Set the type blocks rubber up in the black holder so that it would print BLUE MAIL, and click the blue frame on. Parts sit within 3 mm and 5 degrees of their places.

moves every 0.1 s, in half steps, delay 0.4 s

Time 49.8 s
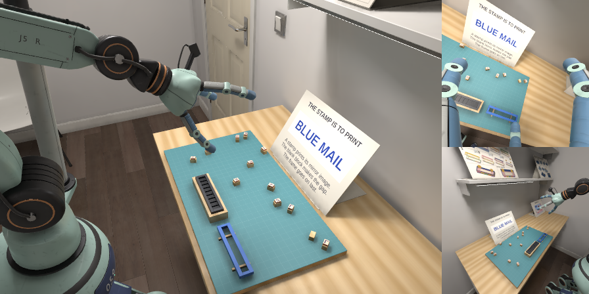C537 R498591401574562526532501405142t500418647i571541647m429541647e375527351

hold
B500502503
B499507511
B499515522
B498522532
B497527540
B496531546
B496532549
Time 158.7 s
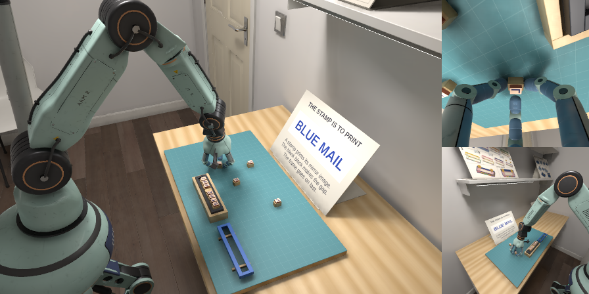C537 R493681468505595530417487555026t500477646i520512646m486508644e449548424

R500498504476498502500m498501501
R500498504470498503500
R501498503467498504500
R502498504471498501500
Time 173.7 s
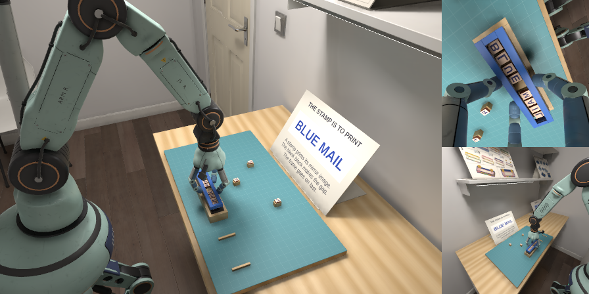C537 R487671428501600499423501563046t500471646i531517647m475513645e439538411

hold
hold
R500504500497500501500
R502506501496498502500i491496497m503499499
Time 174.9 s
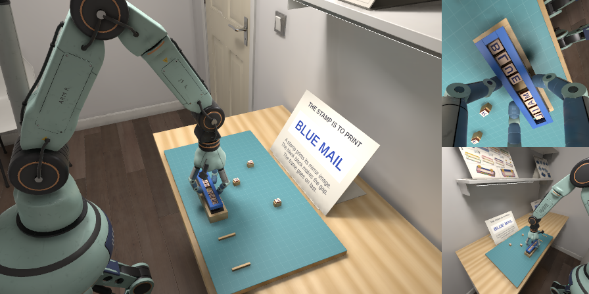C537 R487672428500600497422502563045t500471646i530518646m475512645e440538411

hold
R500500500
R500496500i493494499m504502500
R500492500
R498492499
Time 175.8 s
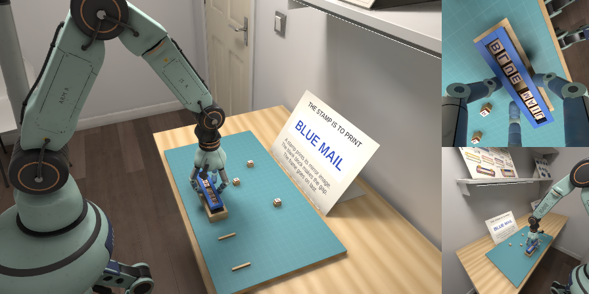C537 R488671428500600497422501563045t500472645i531517647m476513645e440538411

R502502501499502502500
R502504501498504503500
R502504501i493494498m504502499
R502504501
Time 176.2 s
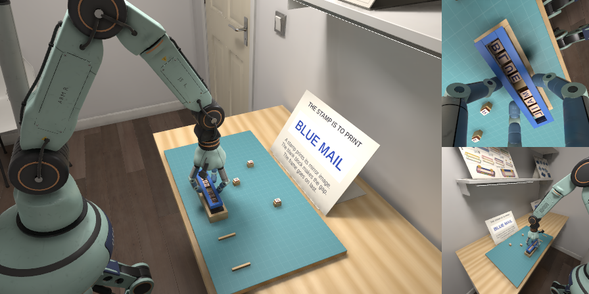C537 R487671428500600497422501563045t500472645i531518647m475512645e439538411

R500506500
R500506500
R500506500
R500508500
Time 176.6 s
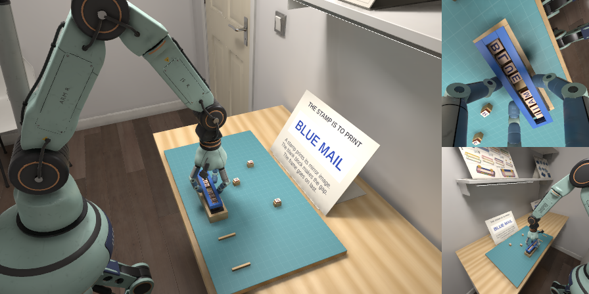C537 R488671428498600497423501564045t500472645i530518646m475512645e440538412

hold
hold
R500504500
R500504500498500499500
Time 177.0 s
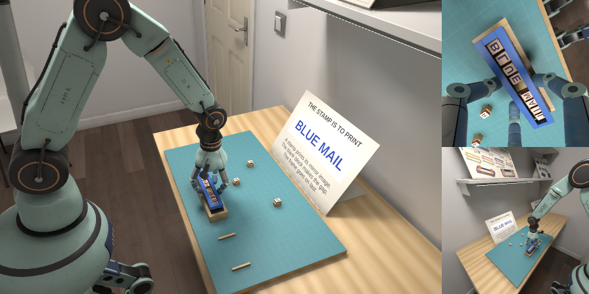C537 R488672428498600497423501564045t500472645i531517646m476512645e441539412

hold
R499504502500500500500
hold
Ri491496498m502500500
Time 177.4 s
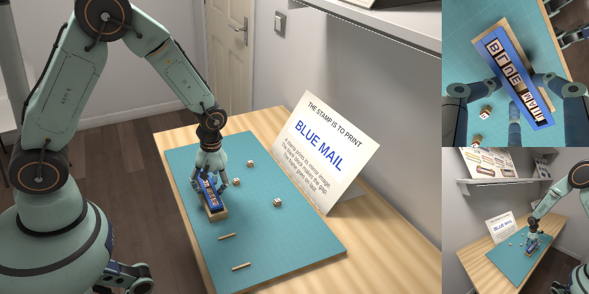C537 R488673428498600496423501564045t500471646i531517646m476512645e442539412

hold
R500496500
R500490500
R500490500
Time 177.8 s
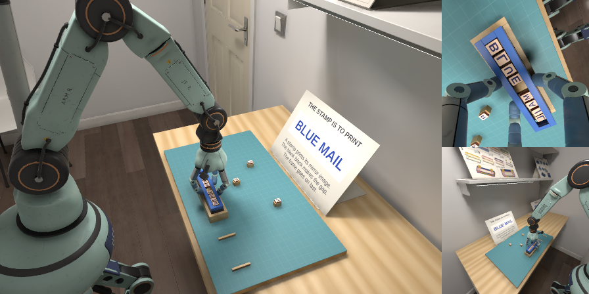C537 R487673428498600496423501564045t500471646i531517646m476512645e442539412

R500492500
R500494500
Rm504501499
hold
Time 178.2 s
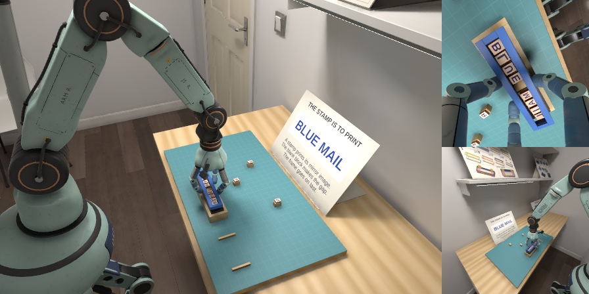C537 R487672428498600496423501564045t500471645i530518646m475512645e441539412

hold
R498502499495496497500
R498504499492494493500
R498504499496496495500i493494498
R500504500
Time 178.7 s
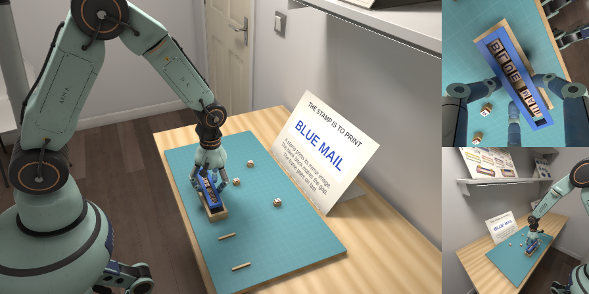C537 R487671428498600496423501564045t500472645i530518646m475512645e440538412

R500504500
R500506500
R500508500
R500506500
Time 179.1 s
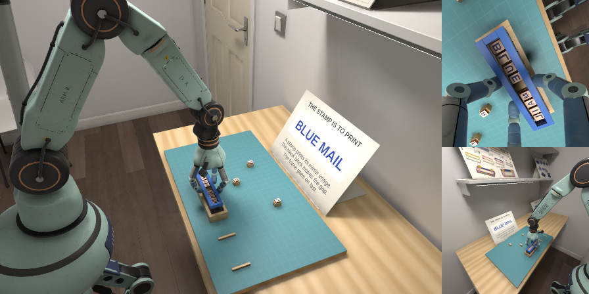C537 R487671428501600493422505562045t500472645i531518646m475512645e440538413

R500504500
hold
Rm504502499
hold
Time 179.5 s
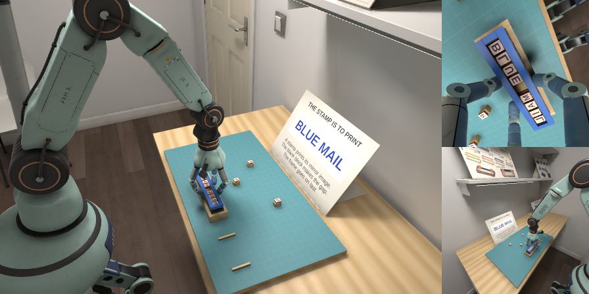C537 R487673428501600493422505562045t500471645i531517646m476512645e441539413

Rt500502500i494496499
Rt500501500i498499500m501500500
Rt500499500i501501500m499500500
Rt500497500i502501500m496501501
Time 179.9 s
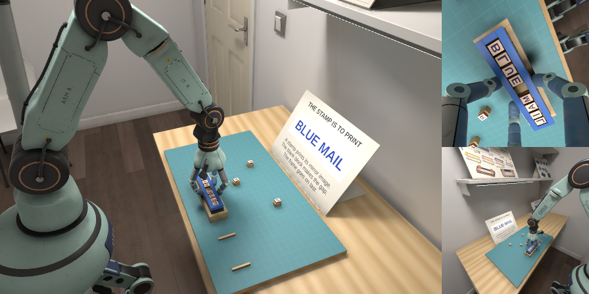C537 R487673428501600493422505562045t500471645i531517646m476512645e441539413

Rt500494500i504502500m495503501
Rt500492500i504503499m492506501
Ri502502500m494506501
Rt500496501i498500500
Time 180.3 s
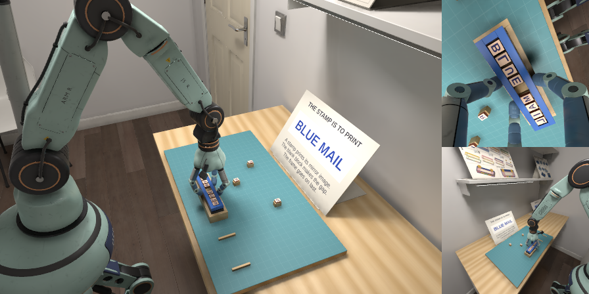C537 R487673428501600493422505562046t500471646i532518647m476512645e441539413

R500498500
R498488499
R498480499504500500500t500506500i495497500m505498500
R497478498507502500500t500512500i489494500m510495500
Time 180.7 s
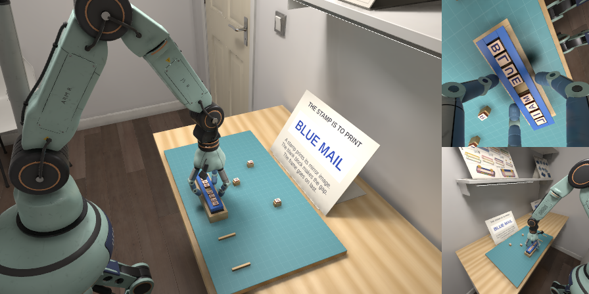C537 R487673428501600493422505562060t500463646i536520646m469516646e441539413

R497482498509502501500t500512500i489494500m510494500
R497488498509502501500t500512500i489494500m510494500
R497494498t500503499i497498499m502498499
R498498499502500501500t500506498i493496497m507496498
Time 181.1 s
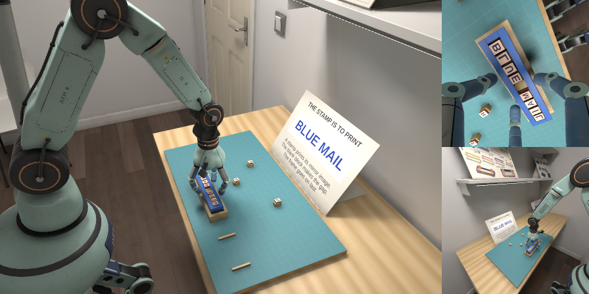C537 R487671428501600494421505562059t500463647i533519647m468518646e439538412

R498500499502500501500t500501500i499499500m501500500
Rt500505499i495497499m505498499
Rt500504499i495497499m505497499
Rt500499500i500500501m500500501
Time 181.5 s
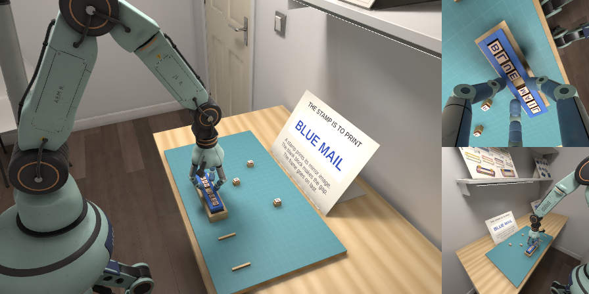C537 R486668427501600500422501563032t500477647i521513647m479512646e436536410

Rt500502500i497498499m503498499
Rt500499501i501500501m499500501
R501504498t500503499i496497498m504498498
R499510497t500498501i502501501m498501501
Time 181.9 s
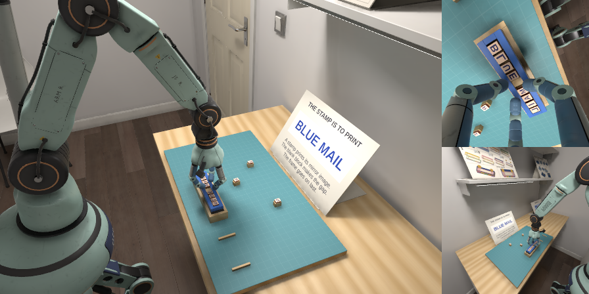C537 R486668427501600500422500563023t500481645i517510645m483510645e436536410

R498514499
R500514500
R500514500
R500518500i502501501m499501501
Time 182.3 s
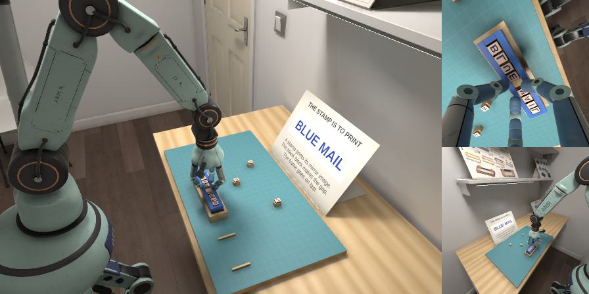C537 R486669427501600500422500563020t500482645i515508645m485509645e437536410

R500520500m498501502
Rt500500501i499499500m501499500
R499512502t500503499i495497498m505497498
R499504502
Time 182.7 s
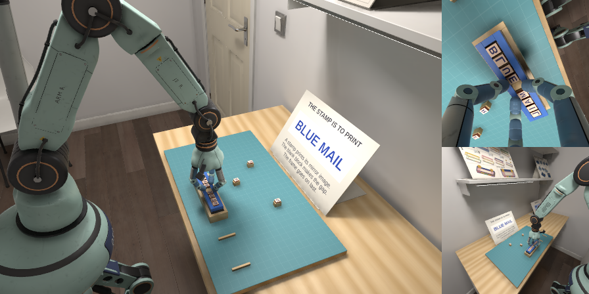C537 R486670427501600500422501563023t500481646i516510645m483510645e438536410

R499496502
R500488500
R502488501t500496501i504502501m496502501
R503494502t500485502i514508503m486508503
R502498501t500479502i520512503m480511503
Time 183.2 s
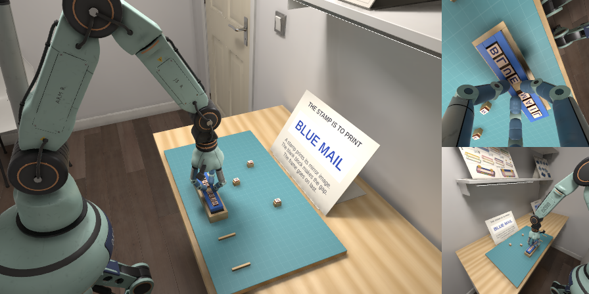C537 R486670427501600500422501563017t500483645i513508644m487508644e438537410

Rt500483501i518510502m483510502
R503506499
R504514500
R502518501t500499500m498501500
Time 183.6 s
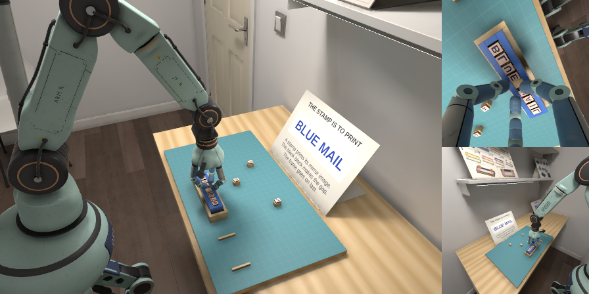C537 R486668427501600500422501563023t500479646i516509645m484509645e437536410

R500518500
R500512500
R500508500
hold
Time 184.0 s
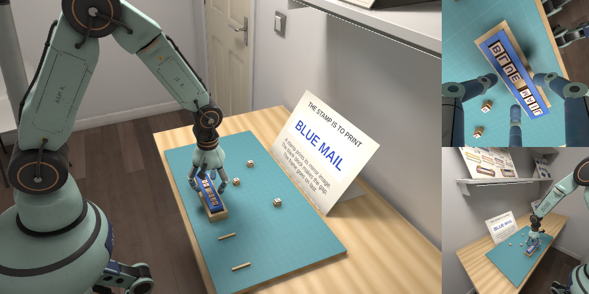C537 R487670427501600500422500563060t500462647i533519647m468519647e438537410

hold
Rt500505500i496498500m504497500
hold
Rt500505500i496498500m504497500
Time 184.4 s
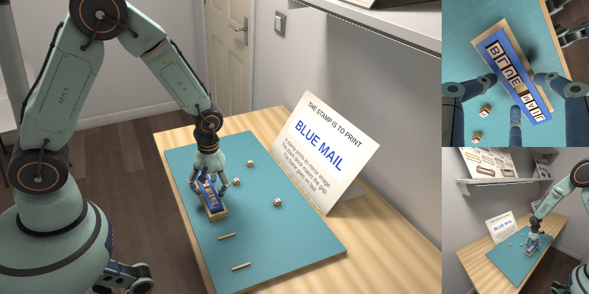C537 R487673427501600500422500563061t500462647i534519647m467519647e440538411

Rt500504500i496498500m504498500
Rt500503499i496498499m504498499
Rt500505499i493496498m507497498
hold
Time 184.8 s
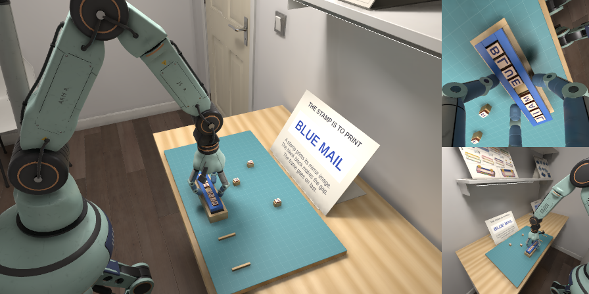C537 R487673427501600500422500563054t500466647i531518647m470517647e440538411

R500496500t500506499i491495498m507497498
R500492500
R500492500
Rm505499499
Ri492494497m504500499
Rt500503499i493494498
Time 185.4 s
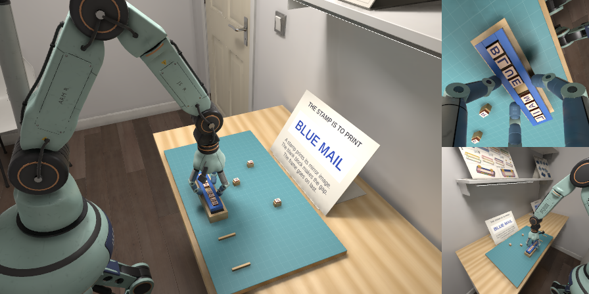C537 R487672427501600500422500563048t500469646i530517647m474514646e440538411

R500500500t500502499i494495498m503502500
R500504500
R500508500i495496499m502501500
Rt500501500i498499500m501500500
Rt500499500i501501500m499500500
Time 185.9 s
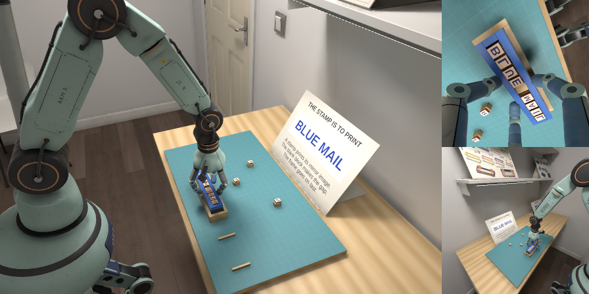C537 R487672427501600500422500563047t500470646i530517647m474514646e440538411

Rt500497500i503502500m497501500
Rt500495500i504503500m496503500
Rt500492500i505503500m493505500
Rt500494500i501501499m495504500
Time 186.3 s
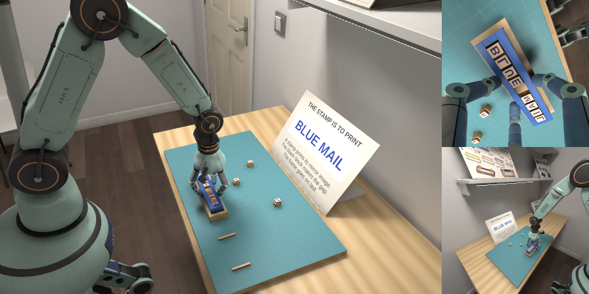C537 R487673427501600500422500563049t500469646i531518647m473514646e440538411

Rt500497500m497503500
Rt500495500i503502499m495504500
R500492500t500488500i510505500m489507500
R500482500t500489500
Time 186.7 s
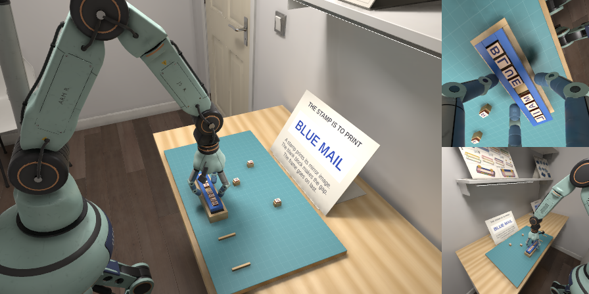C537 R487673427501600500422500563060t500462647i535520647m468517646e440538411

R498466499
R498454499500500496500
R496446500503500490500i501501500
R491438499507500485500
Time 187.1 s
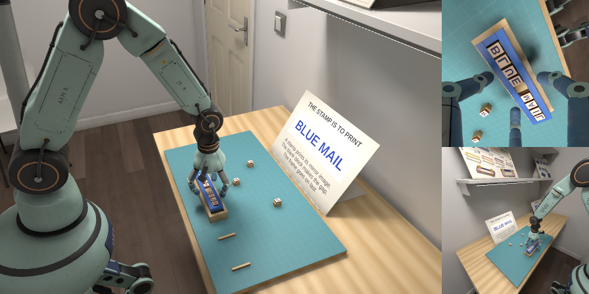C537 R487672427501600500422500563076t500453647i539523647m461523647e440538411

R490434497507500481500
R489436496509500477500
R489442496510500476500
R490452497508500479500
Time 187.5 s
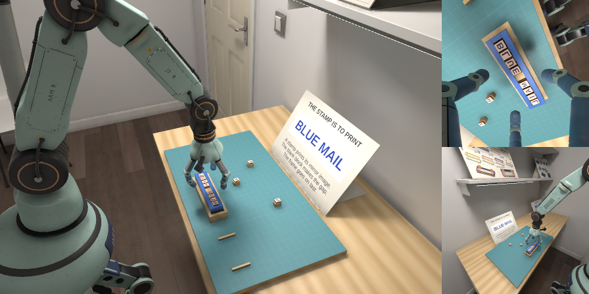C537 R487661427506600502422503563086t500449647i544525647m456525646e432533408

R494464499506500483500
R496478500504500489500
R498488499
R500496500501500498500
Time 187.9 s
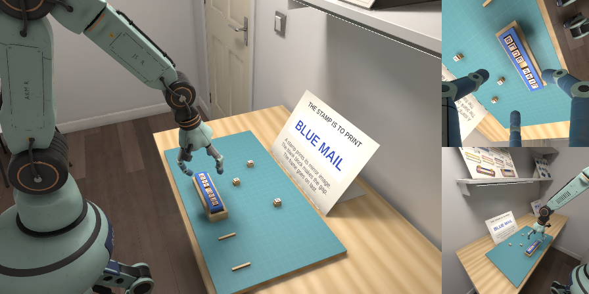C537 R485647426523597509424513564086t500449647i544525647m456525646e414525401

R500500500
hold
hold
hold
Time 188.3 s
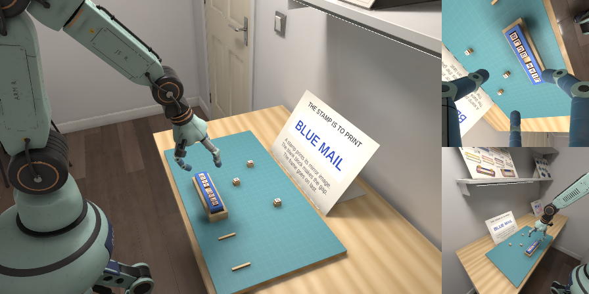C537 R484643426530595511425516564086t500449647i544525647m456525646e405524398

hold
hold
hold
hold
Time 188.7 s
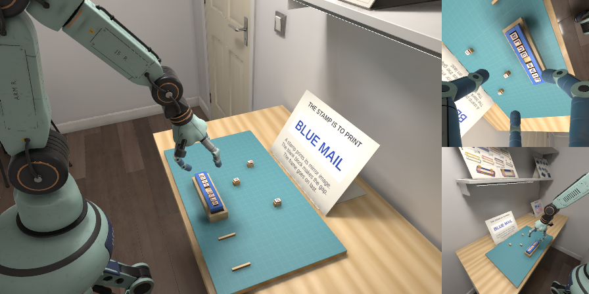C537 R484643426530595511425516564086t500449647i544525647m456525646e405523398

hold
hold
hold
hold
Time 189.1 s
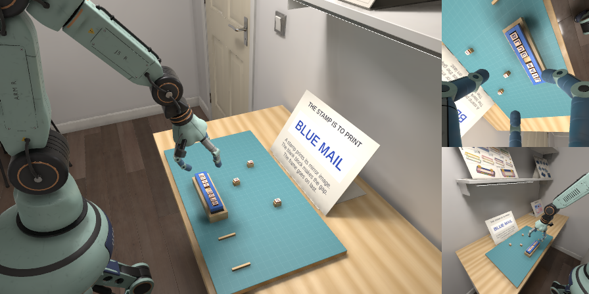C537 R484643426530595511425516564086t500449647i544525647m456525646e405523398

done
